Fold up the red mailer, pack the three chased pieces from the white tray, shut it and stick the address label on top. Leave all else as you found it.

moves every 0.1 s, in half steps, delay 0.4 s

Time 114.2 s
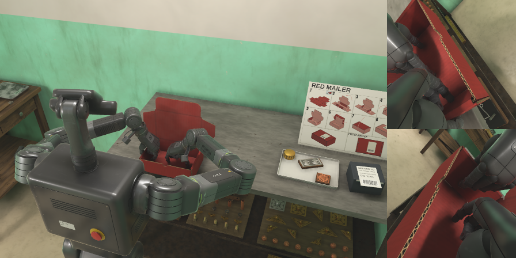C537 R480773550506598517406499535053t513500624i515592625m506544573r490541564l478540558e540716470 L446766555471593522408466522012t515470624i515428626m506457574r490460566l479461560e366721529

Lt501489497i502514497m500500498l500499499
Li502515496r500499498l500500499
L497500501499500493500t501488496i502516496l500500499
L495500502494500482500t501487496i502517496m500500499l500500499
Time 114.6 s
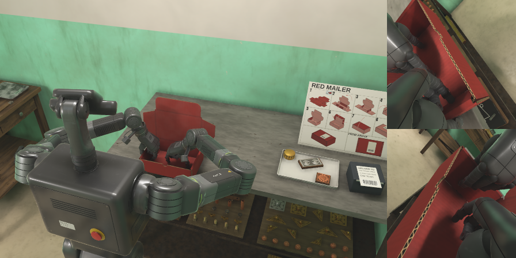C537 R480773550506598517407499535053t513500624i515592625m506544573r490541564l478540558e540716470 L445766555471593522408467522009t515468624i515431625m507457571r490460563l479461557e365721529

L494498504492500477500t502485495i503517495
L494498504491498475500t502484495i503518495m500500499r499500499l500500499
L497500503494498482500t503483494i503519494
L497502503499500493500
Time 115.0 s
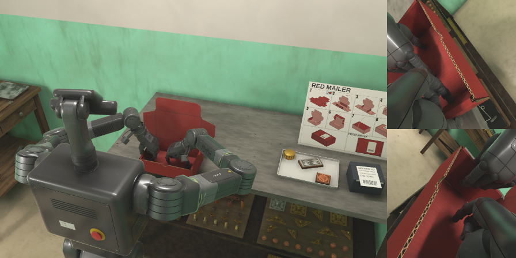C537 R480773550506598517407499535053t513500624i515592625m506544573r490541564l478540558e540716470 L445766555476595521407471523008t515467623i515432625m507457569r490459561l479460556e364721529

Lt503480493i503518494m500500499r500499499
Lt503479492i503519494m500500498l501500499
Lt503478491i503520493r500499499
Lt503477491i502521493
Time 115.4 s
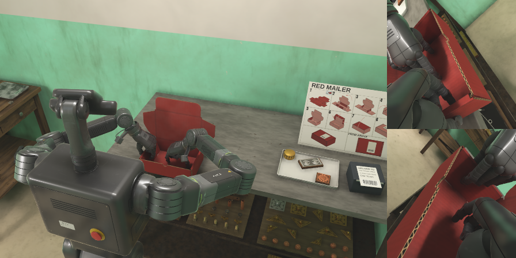C537 R480773550506598517406499535053t513500624i515592625m506544573r490541564l478540558e540716470 L445766555489598517404486523006t515467623i516435624m507456568r490459560l478460555e358724526

Lt503480493i502519494r500500499
Lt501492498i501508498
L499502502t500501500i501500500m500500501r500500501
Lt500502500i501499500r500500501
Lt500502500i500499500
Lt500502500i500499500
hold
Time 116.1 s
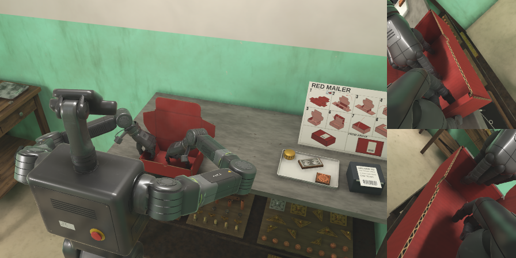C537 R480773550506598517406499535053t513500624i515592625m506544573r490541564l478540558e540716470 L445766555490598517404486523007t515466624i516434625m507455566r490458559l479460554e357724526

hold
hold
L499496502497502492500
L499488502495504485500i501501499
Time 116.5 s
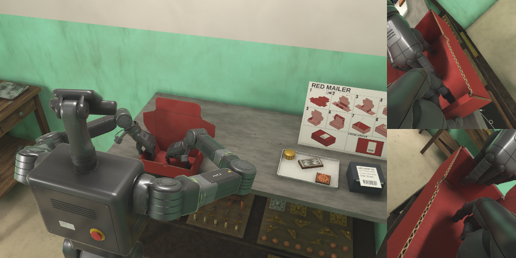C537 R480773550506598517406499535053t513500624i515592625m506544573r490541564l478540558e540716470 L445766555490598517404486523011t515469624i516431625m507455567r490459560l479460554e357724526

L499482502495506481500
L500478500494506478500i501503499
L500478500495506476500
L500480500496506479500i500504500
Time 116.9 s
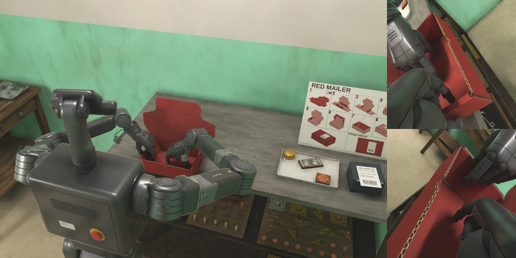C537 R480773550506598517407499535053t513500624i515592625m506544573r490541564l478540558e540716470 L445765555494599515403491524012t515469624i516429625m507455567r490459560l479460554e357725525

L499486502497504486500t501497499
Lt501496499
L502500501498500499500
Lt501495498i500503499
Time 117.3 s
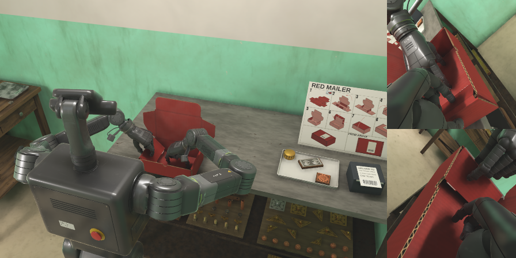C537 R480773550506598517406499535053t513500624i515592625m506544573r490541564l478540558e540716470 L445761554511599511404507529015t515472624i517430625m507455567r490459560l479460554e352726523

Lt499504500i500498500m499505501r500504502l500503503
Lt499508500i500497500m499501506r499500507l500501506
Lt499511500i500496500m499499508r499500508l500500507
Lt499508500m500498509r499499508l498500507
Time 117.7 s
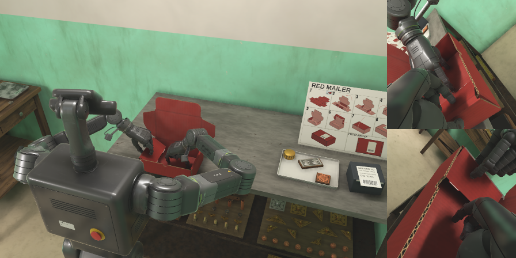C537 R480773550506598517406499535053t513500624i515592625m506544573r490541564l478540558e540716470 L445760555516598510405512530014t515472624i517431625m507455567r490459560l479460554e351727522

L502500501t500499500m500497509r499499508l498500507
Lt501495500i500502501m500497509r499498509l499499507
Li500505501m499496509r500497509l500498507
Lt500497500i500507501m499495509r500496509l500497507
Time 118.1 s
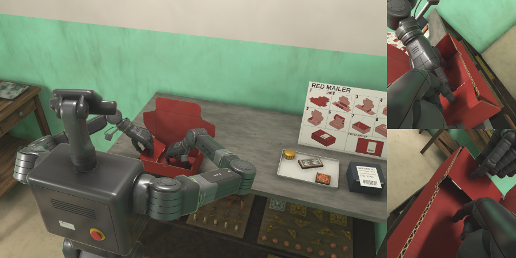C537 R480773550506598517406499535053t513500624i515592625m506544573r490541564l478540558e540716470 L446759554516598510405512530024t514481624i516428625m506456574r489460567l478461560e351727522

Lt500498500i500508499m500494509r500496509l500497507
Lt500497500i500509498m500494509r500495509l500496507
Lt501496500i500506498m500494508r500494508l499495507
Lt501495500i500502498m499496507r499493508l499495507
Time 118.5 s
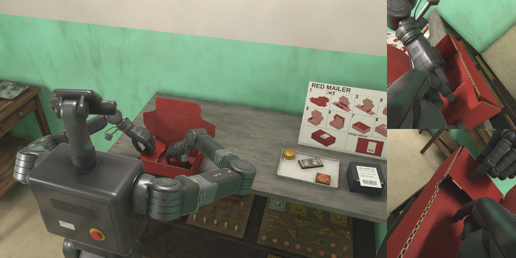C537 R480773550506598517406499535053t513500624i515592625m506544573r490541564l478540558e540716470 L446759554516598510405512530022t515478624i516428626m505453585r489458578l477460569e351727522

Lt501495500i501498498m500497506r500494507l499494507
Li500497499m500506502r500503503l500501503
Lt501498500i500496500m500505502r500506501l502504501
Lt500501500i498496501m500497505r500497505l499498504
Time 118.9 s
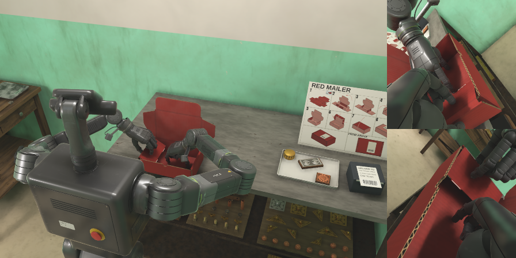C537 R480773550506598517406499535053t513500624i515592625m506544573r490541564l478540558e540716470 L446759554516598510405512530023t515477624i516432625m505446596r488451589l476455578e351727522

Lt500504500i498498501m500494507r500493507l499495506
Lt499507500i498502501m500494506r500492507l498494506
Lt499507500i499507501m500497505r499496505l500497504
Lt500502500i500508501m500497505r499498505l500498504
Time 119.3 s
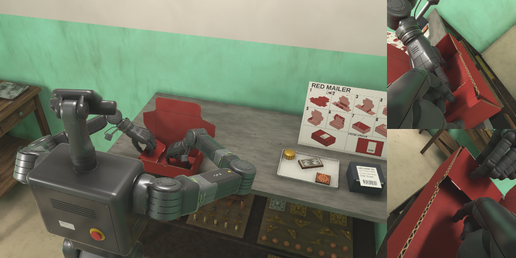C537 R480773550506598517406499535053t513500624i515592625m506544573r490541564l478540558e540716470 L445759554515598510405512530021t515475624i516429624m505448601r489453594l477455583e351727522

Lt500498500i500510500m500497505r500498504l500498504
Lt500496500i501510498m500497505r500498504l500498504
Lt500497500i501505498m500496505r500498504l500498504
Lt500498500i501498499m500496505r500498504l500497503
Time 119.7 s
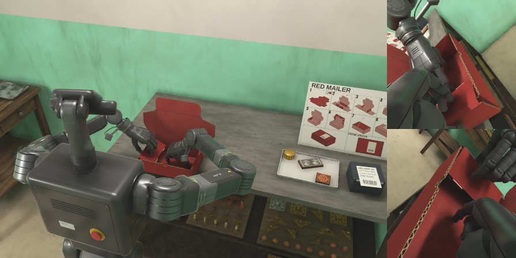C537 R480773550506598517406499535053t513500624i515592625m506544573r490541564l478540558e540716470 L446759554516598510405512530032t514482625i515428626m505442608r488444602l476449590e351727522

Li501494499m500496504r500498504l500497503
Lt501497500i501493499m500497504r500497504l500497503
Lt500499500i500494499m500497504r500497504l500498503
Li499497499m500497504r500497504l499498503
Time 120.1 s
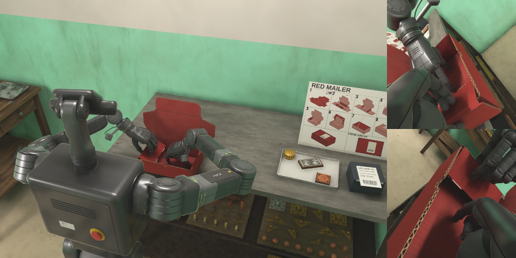C537 R480773550506598517407499535053t513500624i515592625m506544573r490541564l478540558e540716470 L446759554516598510405512530029t515479625i515432626m504439615r488442608l476446595e351727522

Li499502500m500497504r500497504l499498503
L503504499t500500499i499504501m500497504r500496504l499497503
Li499504501m500497503r500496503l500497503
Lt500500499m501495503r500496503l500497503
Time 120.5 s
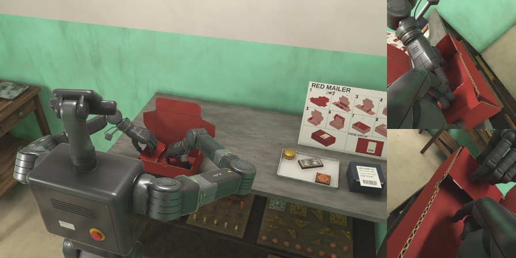C537 R480773550506598517406499535053t513500624i515592625m506544573r490541564l478540558e540716470 L446759554515598510405512530032t515477625i517425624m504435619r488439612l475443599e351727522

Li500502500m501494503r499496503l500496502
Lm501494503r499496503l499496502
L502506501499500502500t500499501m501495503l499496502
L501518503498500506500m500500501r500498501l499497502
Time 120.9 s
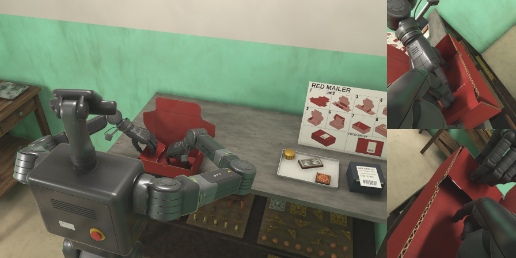C537 R480773550506598517406499535053t513500624i515592625m506544573r490541564l478540558e540716470 L446759554516598510405512530033t515478624i516428625m504431623r488433618l474439603e351727522

L501530503494498508500i499502500m500503499l499497502
L501538503494498510500m500504498l499497502
L501536503495500511500l499496502
L501532503495500511500l499496501
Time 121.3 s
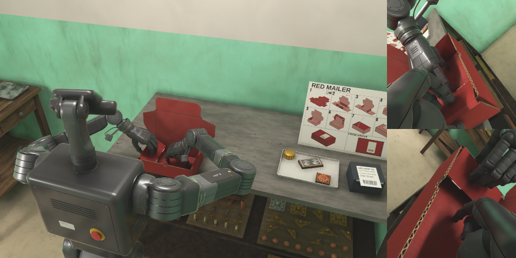C537 R480773550506598517406499535053t513500624i515592625m506544573r490541564l478540558e540716470 L446760554515598510405512530037t515478624i516429625m504424627r487429621l473434606e351727522

L501528503496500509500i501499500m500502499l500496501
Li503499500
Li505498500
Li505499500
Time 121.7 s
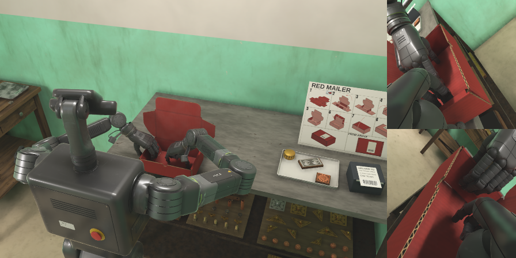C537 R480773550506598517406499535053t513500624i515592625m506544573r490541564l478540558e540716470 L446768554508600506404506529034t515477625i515431625m504427626r487428621l472430609e354728522

Li505500500m500501500
Li504501500m500502500
Li502502500m500503500
L499500502i498503500m500504499
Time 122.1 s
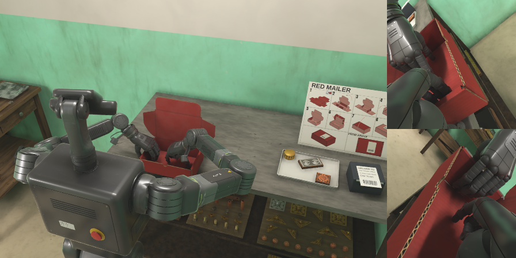C537 R480773550506598517406499535053t513500624i515592625m506544573r490541564l478540558e540716470 L445770554505600505404503529034t515477625i519428625m504428625r487428621l472426609e356729523

Li495504500m500504499
Lm500504499
Li495503500m500503499
Li496502499m501502499
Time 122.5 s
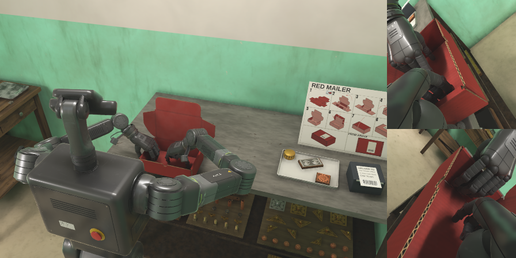C537 R480773550506598517406499535053t513500624i515592625m506544573r490541564l478540558e540716470 L446770554505600505404503529034t515477625i524428625m504428626r487428621l472426609e356729523

Lt501495500i500500499r500504500l500504500
Lt502479498i503499499m500501500r499510500l499514499
Lt504473494i504505500m500505500r500515495l500514498
Lt504472492i503508501m499508501r500515495l501514497
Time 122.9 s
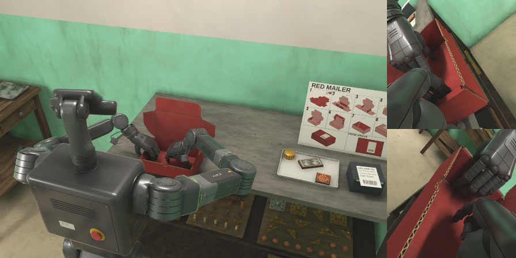C537 R480773550506598517406499535053t513500624i515592625m506544573r490541564l478540558e540716470 L445770554505600505404503529032t515477625i517430626m504430625r487428621l472426609e356729523

Lt505466486i502507501r501515495l503513496
L499500502r501515494
Lt505466485m500505500r502514494l504512496
L500500500498496499500i501502499m500503500l504510496
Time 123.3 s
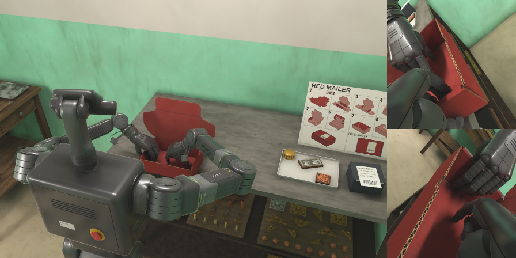C537 R480773550506598517406499535053t513500624i515592625m506544573r490541564l478540558e540716470 L445770554505600505404503529022t516468625i520431625m504431626r486433621l471437609e356729523

L502500501i500501500
Li501503500m500502500r501509496
hold
hold
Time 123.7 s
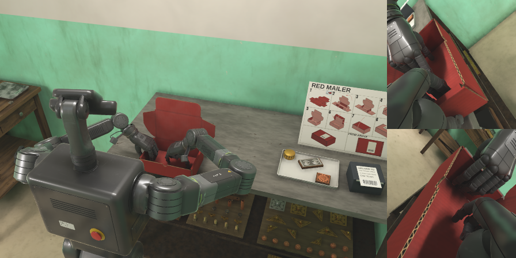C537 R480773550506598517406499535053t513500624i515592625m506544573r490541564l478540558e540716470 L445770555504600505405503530015t516466625i521436626m503436627r486438619l471441608e356729523

hold
hold
hold
L502498501496496488500
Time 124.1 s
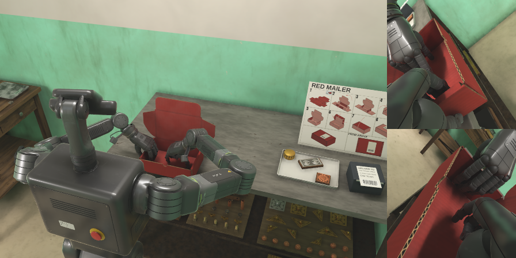C537 R480773550506598517406499535053t513499624i515592625m506544573r490541564l478540558e540716470 L445771555504600504405502530012t517464624i523438626m503437627r486440619l472442607e356729523

L499496502494496478500e476512486
L497496501492494473500i500502500m500501500r502509496
L497496501491494475500r502509495
R504524495498500499500 L502494501494496482500r501509496
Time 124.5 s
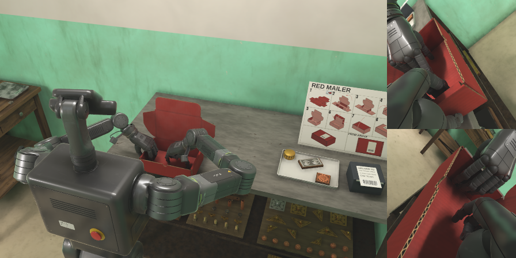C537 R480773550506598517406499535053t513499624i515592625m506544573r490541564l478540558e540716470 L445771555505600504405503530011t517464624i523438626m503437627r486440619l472442607e356729523

Lt504473487r501510495l503510496
hold
hold
L499494502497496490500
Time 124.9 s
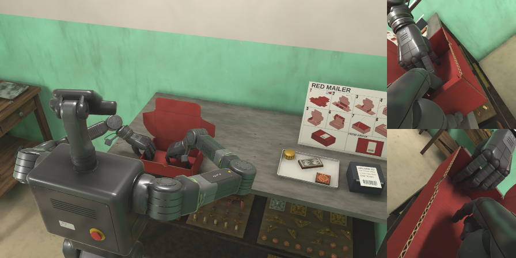C537 R480773550505598517406499535053t513499624i515592626m506544573r490541564l478540558e541717470 L444771555519598499406519529008t517462624i523440626m503438627r486442618l472441607e352732520

L497492503496496483500
L496492505497494486500
hold
hold
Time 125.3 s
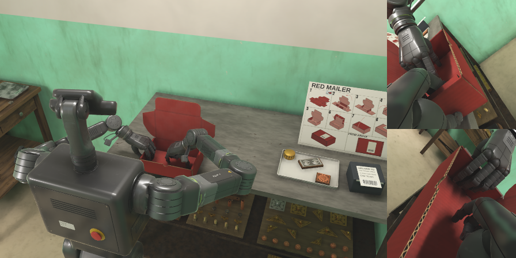C537 R480773550506598518406499535053t513499624i515592625m506544573r490541564l478540558e541717470 L444770555522598498407522530008t517463624i523440626m503438627r485442618l472441607e352732519

L504496502504492510500
L509500499508492523500
L510502497510492528500
L510506496510492528500
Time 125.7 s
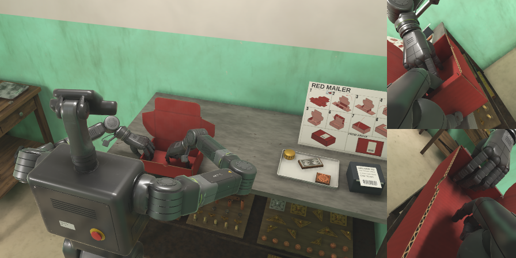C537 R480773550506598518406499535053t512500624i515592625m506544573r490541564l478540558e541717470 L444770554528596495409528530008t517462624i523440626m503438627r485442618l472440608e351734518

L513510495509492530500
L513512495508492527500
L510512496504494517500
hold
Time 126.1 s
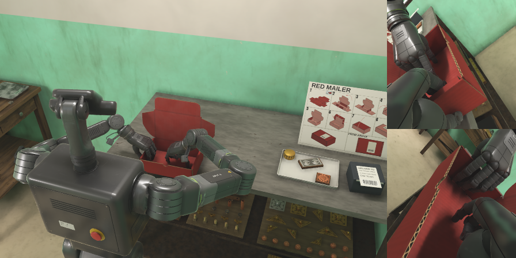C537 R480773550505598518406499535053t512500624i515592625m506544573r490541564l478540558e541717470 L444771554511599502405510529008t518462623i523440626m503438627r485443617l472443607e353730521

L506510496
hold
Lt500492497i498492500m501494499r499492501l498492501
Lt497516499r500492499l499490501
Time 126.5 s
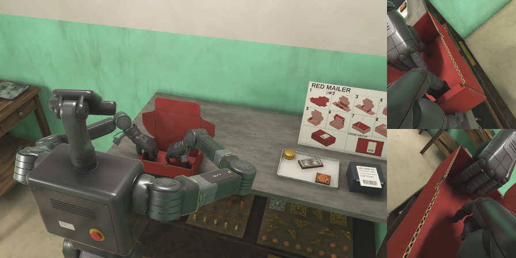C537 R480773550505598518406499535053t511499624i515592625m506544573r490541564l478540558e541717470 L445771554495600508404493527009t518463624i523440626m503438627r485445616l473446606e357727524

Lm500495498r502493499l499490501
Lt498516498i500498499m500498499r501492499l500489500
Lt499507500r499491502l500492501
Lt500497501i501498499r498494503l499496501
Lt500493501
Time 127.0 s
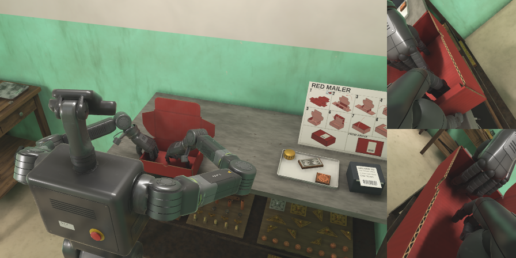C537 R480773550505598518406499535053t511499624i515592625m506544573r490541564l478540558e541717470 L445771554495600507404493526016t517466623i521434626m504434626r485440616l472440606e358727524

Lt500493501i500498500l500502500
Ll500501500
Li499498501
Li499500501
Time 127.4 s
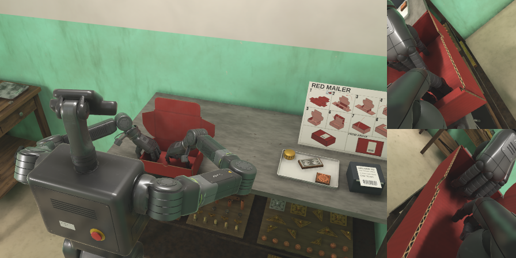C537 R480773550506598518406499535053t512500624i515593625m506544573r490541564l478540558e541717470 L446772554495600507404493525032t515479623i521433625m504433625r485430617l472429607e358727524

Li500502501
Li500502501
L499498502i501501501
L497476501502500490500
L497452501505502478500i501500500
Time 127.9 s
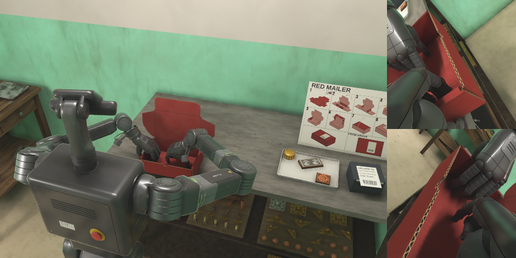C537 R480773550506598518406499535053t511500624i515593625m506544573r490541564l478540558e541717470 L445772553495600507403493525025t515473624i521433625m504433625r485430618l471431608e358727524

L496438500504502474500i500499499r501501502l501500501e461490490
L496440500504502474500t500501500r502502502e464490492
L499464502502502484500t499501500r502502502
L502490501r502501501l501500501
L502498501500500500500
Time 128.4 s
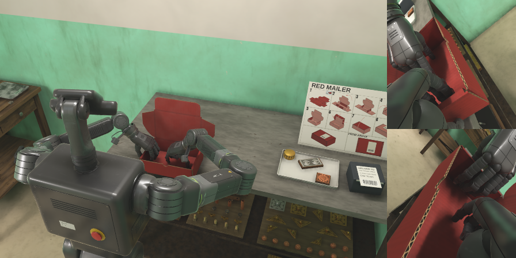C537 R480773550506598518406499535053t512500624i515592625m506544573r490541564l478540558e541717470 L445767553503600508403501526024t515473624i521434626m504433625r485430618l471431608e354727523

Lr501500501
hold
Lt501499500i495498500m500515488r501517489l503515494
L498500504t501498500i494501500m502525457r502531458l507532470
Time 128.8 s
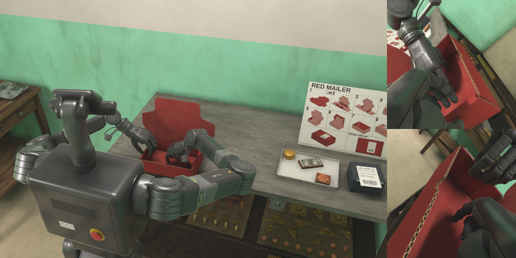C537 R480773550506598518406499535053t511500624i515592625m506544573r490541564l478540558e540717470 L445759553515598510404512527026t514473624i521433625m504433625r487432621l472431609e349726522

L497500503m502520451r502524446l505527451
L497500503i498503500
Lt501494499i500505499
Lt500499500i499501500r500499497
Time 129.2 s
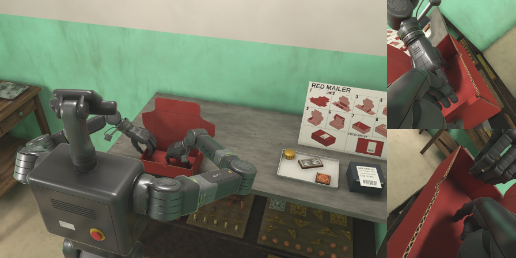C537 R480773550506598518406499535053t511500624i515592625m506544573r490541564l478540558e540717470 L445759553515598511404512527024t514473624i520432625m504436623r488436620l473434608e349726522

hold
hold
hold
hold
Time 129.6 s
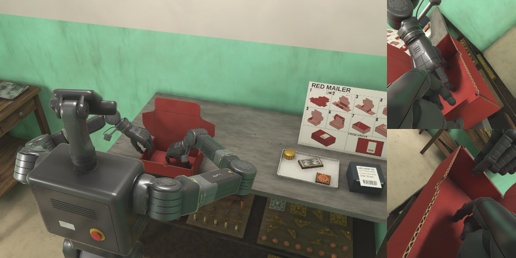C537 R480773550506598518406499535053t511500624i515592625m506544573r490541564l478540558e540717470 L444759554515598511404512527010t515471624i516435625m506456575r490460566l478461560e349726522

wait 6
L500510500t500497500i501504500
L499522502
L499526502501500503500
L502524501t500498500i500504499
L502516501498500495500t501491498i501510497m500500498r500500498l501500498
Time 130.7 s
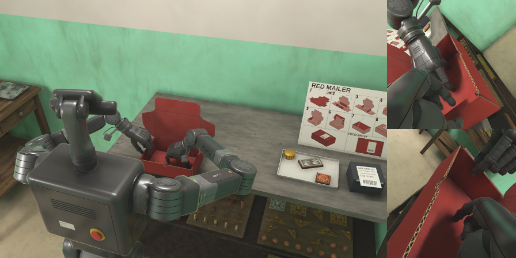C537 R480773550506598518406499535053t511500624i515592625m506544573r490541564l478540558e540717470 L444759554515598511404512527010t515470624i515435625m506456574r490460566l478461560e349726522

L499510502496502488500t500501500i500501500m500501500r500501500l501500500
L497510503495502485500t500495499i500505499m500501500r500500499l501500499
L497512501495502487500t501492498i501507498m500500497r500500497l500500497
L497512501497500492500i501507498l501500497
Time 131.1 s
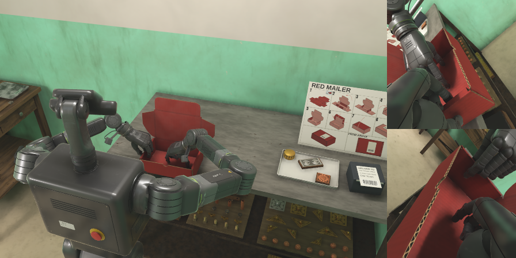C537 R480773550506598518406499535053t511500624i515592625m506544573r490541564l478540558e541717470 L444764554515598511404511527004t515467624i516441625m506456573r490460566l478461560e349728521

L499510502499500497500m500500497r500500497
Lt500496499i500503499m500500497r500500497l501499498
Lt500498500i500502500m500500497l500500498
L500508500i500502499r500499498l500499498
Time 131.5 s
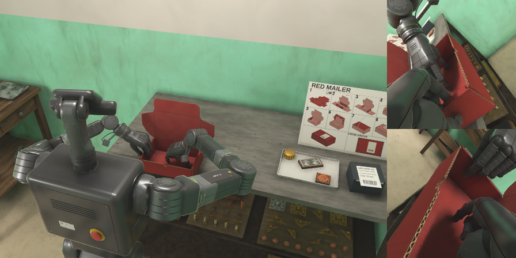C537 R480773550506598518406499535053t511500624i515592625m506544573r490541564l478540558e540717470 L444764554525597508406522528000t515465624i516445624m506456570r490460564l479461557e347730519

L500512500t501494498i501507498m500500498r500499498
L500520500t501492497m500500498r500499498l500499498
L500526500t501491498i501507498m500500498r500499498
L497530501t501491498r500499498l500499498
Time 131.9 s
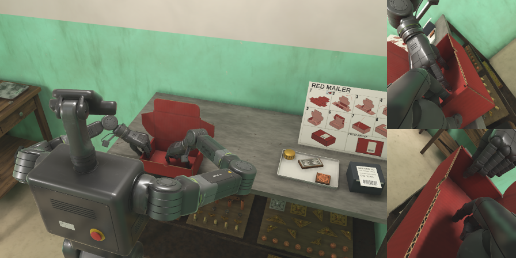C537 R480773550506598518406499535053t511500624i515592625m506544573r490541564l478540558e540717470 L444765554525596508407522528001t515465624i516444625m506455567r490460560l479460554e347731518

L497532501m500501499r500499498
L497530501
Lt501490497r499499499
hold
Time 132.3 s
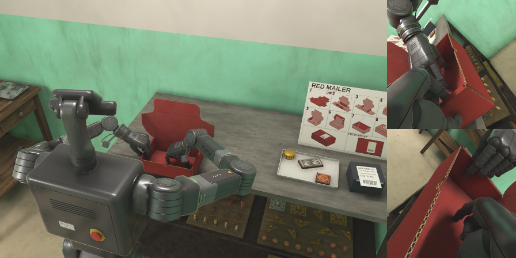C537 R480773550506598518406499535053t511500624i514593625m506544573r490541564l478540558e540717470 L445765554526596509407523528001t515466624i516446624m506453564r490459558l479459552e347731518

hold
R505488498496498500500t504512501i501489501 L498520499497500507500
R507454499496496500500t505527499i502475499m500500498r500500498l501500498 L498510499499498513500
R506424502500496500500t504539494i503461495m500500497r500500497 L500502500501498513500
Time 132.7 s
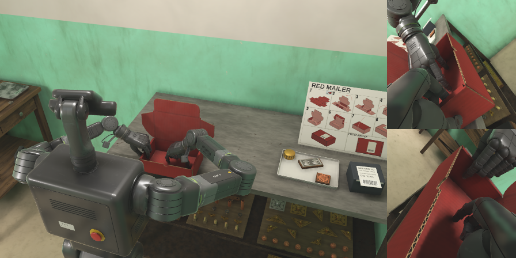C537 R480773550506598518406499535053t511500624i514593625m506544573r490541564l478540558e540717470 L445766554526596509407522528002t515466624i516446624m506452563r490458557l478459551e347731518

R505418498500496500500t504539489i504462489m500500497l501501498 L500494500503498514500
R516424487499498502500t500494501i499503501m500500503r500500503l500499503 L501486498503498514500
R531438476500498506500t498486504i497514504 L502480496502498512500
R548460461499498508500t498483505i497518505m500500502r500500502l500500502 L502482496501498507500
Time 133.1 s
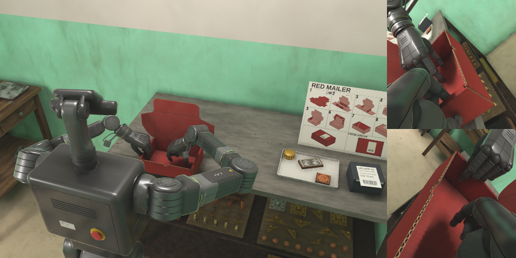C537 R481769549506599516406500534036t515511625i515582626m506544572r490541564l478540558e541715470 L445766554521597509406518528002t515466624i516446624m506453563r490458556l478459551e348730519

R551484460499498508500m500500502r500500501l500500501 L502492496501500503500
R529498477e520494473
Rt500499500e504494495
hold
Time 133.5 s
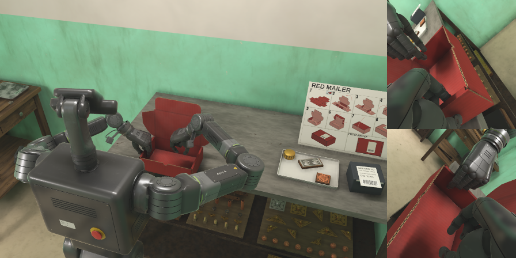C537 R486752546503599516405497531015t515525624i515567625m507544573r491541565l479539559e546709468 L444763554511599511404508526001t515466624i516445625m506454563r490458556l478459551e350727522

hold
hold
R505498493
R531506478499500502500 L500498496
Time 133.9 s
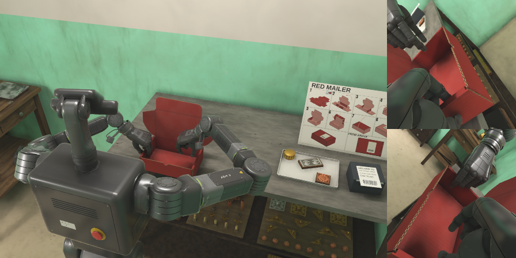C537 R491751542500599516405495531020t515522624i515572625m507544575r491540566l479539560e550708461 L445763554510599512404507526001t515466624i516445625m506454563r490458556l478459551e350727522

R556520465498500504500 L498498495
R546544472 L498498495
R523562486 Lt501491498i501507497m500500499r500499499
R506544496
